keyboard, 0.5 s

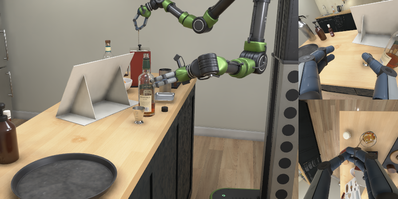R -81 239 2429, -42 91 3, 90 42 -7, 0, tips 0 -4 144, 12 3 146, -12 3 146. L 26 365 1430, -94 34 9, 18 26 95, 68, tips 0 43 145, 12 -42 147, -12 -42 146. Base. Camera 1491, 0 29 96, 100 1 0

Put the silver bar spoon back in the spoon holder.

R> a17 s5 L> d1 r1
